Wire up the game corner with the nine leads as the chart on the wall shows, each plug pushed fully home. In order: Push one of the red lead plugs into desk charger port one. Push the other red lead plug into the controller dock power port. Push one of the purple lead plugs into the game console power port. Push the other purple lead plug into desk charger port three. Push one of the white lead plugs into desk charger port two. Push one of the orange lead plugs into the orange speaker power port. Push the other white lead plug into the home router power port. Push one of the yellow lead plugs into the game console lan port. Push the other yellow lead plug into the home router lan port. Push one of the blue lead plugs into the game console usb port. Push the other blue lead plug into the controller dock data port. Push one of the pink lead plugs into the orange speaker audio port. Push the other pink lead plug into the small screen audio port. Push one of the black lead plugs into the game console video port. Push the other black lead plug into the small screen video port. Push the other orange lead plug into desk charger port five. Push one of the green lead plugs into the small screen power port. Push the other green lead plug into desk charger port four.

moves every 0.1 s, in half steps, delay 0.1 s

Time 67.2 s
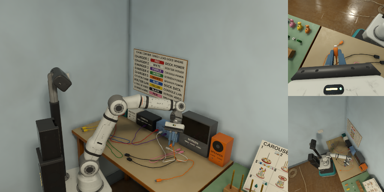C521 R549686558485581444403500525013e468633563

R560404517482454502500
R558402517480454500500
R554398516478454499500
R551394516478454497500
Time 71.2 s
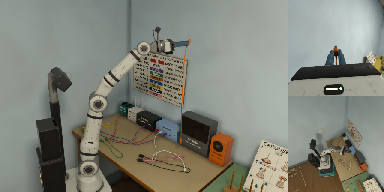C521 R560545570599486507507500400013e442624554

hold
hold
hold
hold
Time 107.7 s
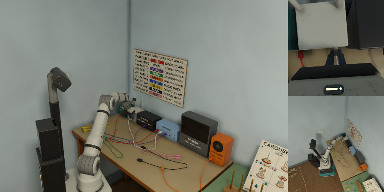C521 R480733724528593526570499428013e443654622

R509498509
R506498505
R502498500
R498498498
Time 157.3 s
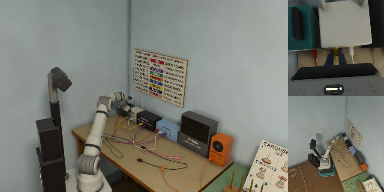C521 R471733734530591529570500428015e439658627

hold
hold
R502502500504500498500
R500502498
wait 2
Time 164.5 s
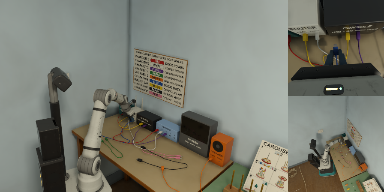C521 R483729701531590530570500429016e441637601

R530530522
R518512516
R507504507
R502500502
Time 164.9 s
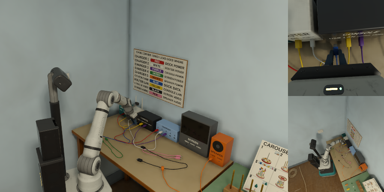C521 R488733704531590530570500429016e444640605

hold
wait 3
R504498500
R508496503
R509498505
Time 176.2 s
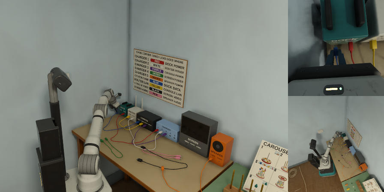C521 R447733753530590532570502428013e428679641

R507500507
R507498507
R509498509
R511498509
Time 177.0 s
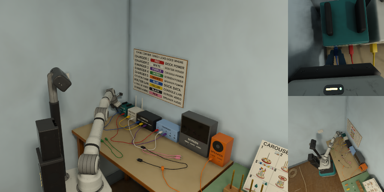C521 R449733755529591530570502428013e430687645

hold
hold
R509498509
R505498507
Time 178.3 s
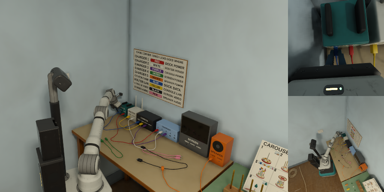C521 R449733755530590532570502429021e429683643

hold
hold
R497486492
R492464479
R493448459500494500510
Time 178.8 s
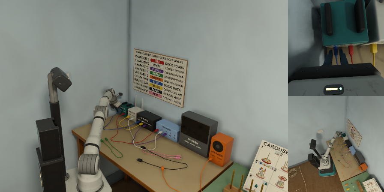C521 R449731754530590532570502428022e429678641

R501450436498484498500
R517464419496476498500
R533482409498470498500
R543498404498466500500
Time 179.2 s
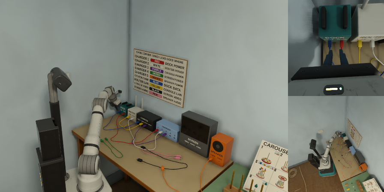C521 R450722740527590535579500438022e431655624

R545500403498466500500
R545502405498466500500
R545502405500466500500
R547500403500468500500
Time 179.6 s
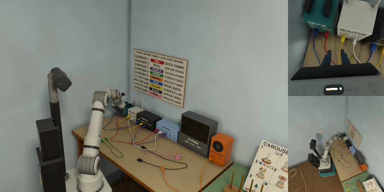C521 R460722720518590540592500460032e436639606

R547500405498468500500
R545500405498466500500
R545500405498466500500
R545500405498466500500
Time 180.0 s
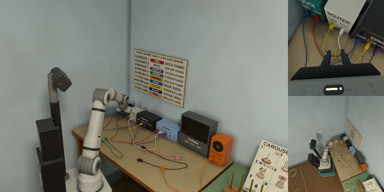C521 R470722700507590543599500483032e440632590

R547502405498466500500
R545500405500466500500
R545500403500466498500
R545500405498466498500
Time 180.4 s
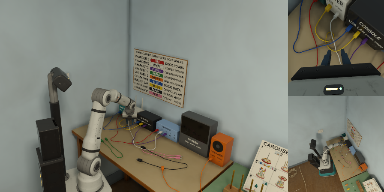C521 R480722679496590544600500508032e442628578

R545502405498466500500
R545502405498466500500
R545500403498464500500
R545500403498464498500
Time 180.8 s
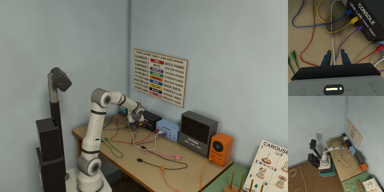C521 R490723659486590542595500532032e444626571

R547500403498466498500
R547502403498466500500
R547502403498466500500
R545512407498468500500
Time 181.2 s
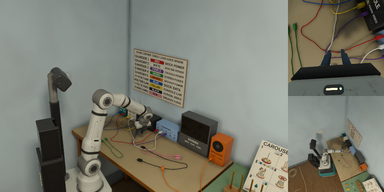C521 R500722638476590537584500555032e448626566

R540528416498470500500
R531544439498476500500
R518550468
R505540489498496498500
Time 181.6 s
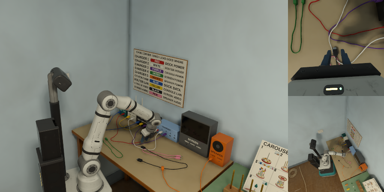C521 R507729623469590532572500569032e455628566

R500522496
R500506500
hold
hold
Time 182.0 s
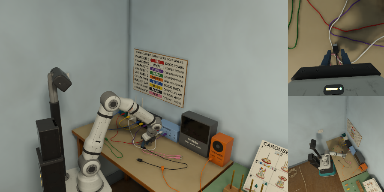C521 R508733622470590531571500570032e456628567

hold
R509470493500506500500
R520444486500516500491
R534446482500536500500
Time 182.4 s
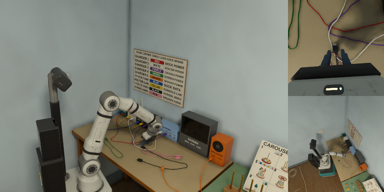C521 R510727621472590533575499566030e454627565

R546466481500554502500
R552484482500564500500
R550494482500566500500
R548498481500566500500
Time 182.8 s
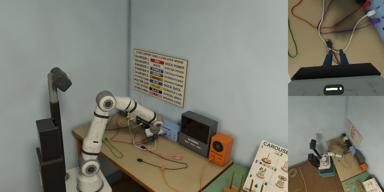C521 R520723617488590542596500528023e450626561

R551500480500566500500
R549500479500566500500
R549500479500566500500
R549500477500566500500
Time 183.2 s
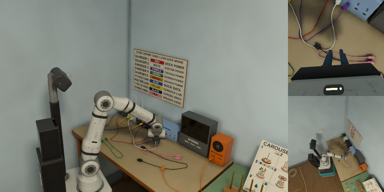C521 R530723613508590543598500480023e448625559

R549500477500566500500
R549500475500568500500
R549500475500568500500
R547498475500566500500
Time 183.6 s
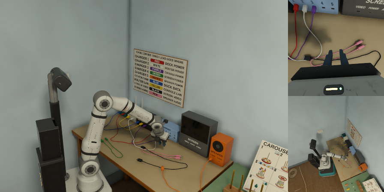C521 R541723608527590534577501436023e448625559

R547498475500566500500
R545500475500566500500
R545500473500566500500
R545502473500568500500
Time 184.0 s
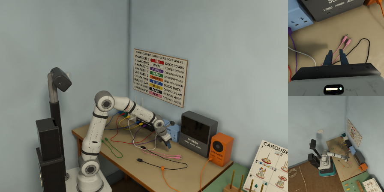C521 R551723602540590517539501408023e451626561

R543506473500568500500
R543518475500566500500
R539530474500562500500
R526542483500542500500
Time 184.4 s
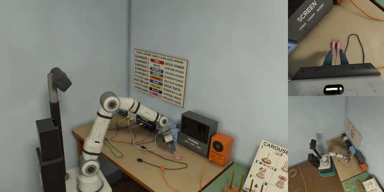C521 R560726597543590497492500400023e459629565

R511546491500522500500
R502532496
R500514498
hold
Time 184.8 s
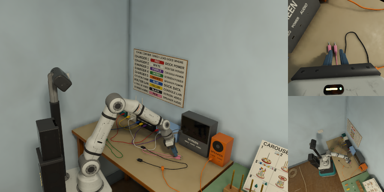C521 R561733596543590493482500402023e463631567

hold
hold
R504512500500502500497
R508524499
R510530497
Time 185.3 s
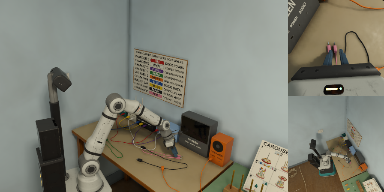C521 R562736596542590492482500402020e465632568

R508526497
R504520498
R504514500
hold
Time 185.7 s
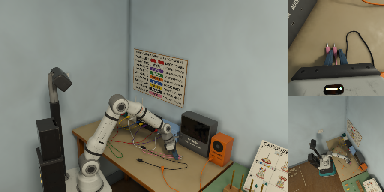C521 R563740595543590492482500402020e468633569

hold
R500502498500500500480
hold
hold
hold
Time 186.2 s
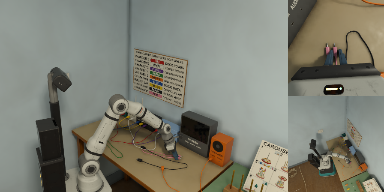C521 R563740595543590492482500402012e468633569

hold
hold
R496470504500500498500
R489434507498500496500
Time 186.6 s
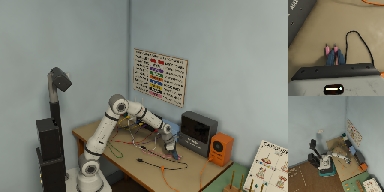C521 R563738595543590492482500402011e467633568

R481404508499500494500
R477394511499502494500
R468392514499502492500
R460394520497502490500
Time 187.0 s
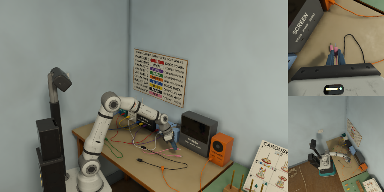C521 R558717598548587491481500402011e454627564

R451400525497502488500
R444406530498502486500
R438414535496502485500
R433418537496502485500
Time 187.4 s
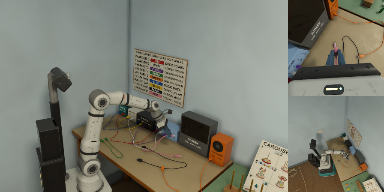C521 R546696604556582488479500402011e439624560

R433418537496502483500
R434414535496502483500
R440410531496502481500
R450404529496502481500
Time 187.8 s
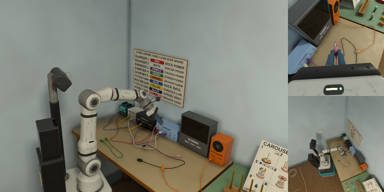C521 R533678611566573485478500402011e428622554

R459396523494502479500
R469390521495502477500
R480386514495504475500
R491382507493504475500
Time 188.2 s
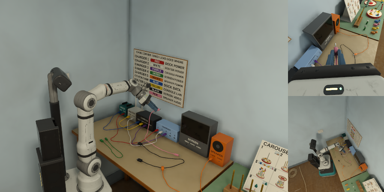C521 R525655616577561481476500403011e425622550

R500382504493504475500
R502382500493502475500
R504388500493502477500
R504394498494502479500
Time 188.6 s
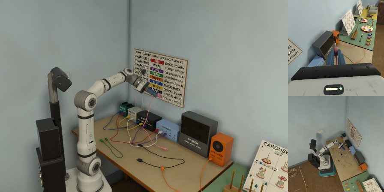C521 R525630616586546477474500403011e426622551

R506404501494502479500
R504412500494502481500
R504420500494502483500
R504424500494502483500
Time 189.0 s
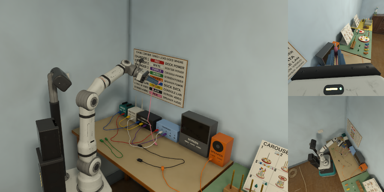C521 R526611616591534474472500404011e428622555

R502426500496502483500
R502426500496502483500
R502426498496502483500
R502426500494502485500
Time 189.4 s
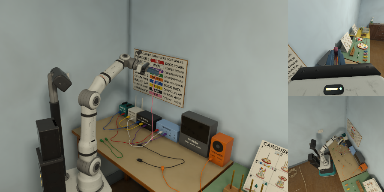C521 R526595616593522472471501404011e430623558

R502424500494502485500
R500424500496502483500
R500424500496502483500
R500424500494502483500
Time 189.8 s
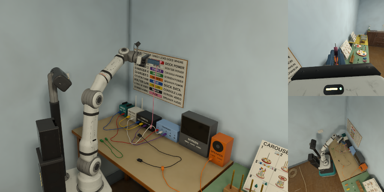C521 R526579616595511470470500405011e433623564

R502426500494502483500
R502428500496502485500
R500436500495502487500
R500448500495502487500
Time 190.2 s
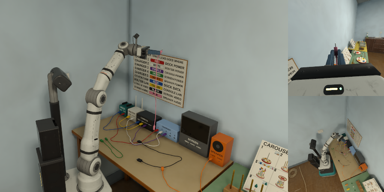C521 R526565616595501468468500405011e437625572

R500468500
R500488500
hold
hold
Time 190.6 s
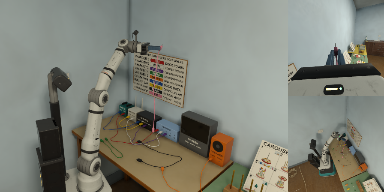C521 R526561616595497468468500405011e438626574

hold
hold
hold
hold
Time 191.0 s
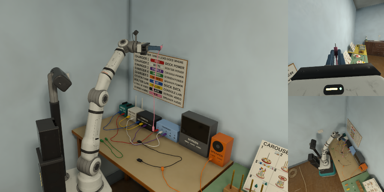C521 R526561616595497468468500405011e438626574

hold
hold
hold
hold
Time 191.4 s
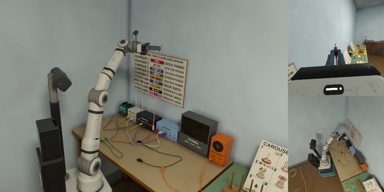C521 R526561616595497468468500405011e438626574

hold
hold
hold
hold
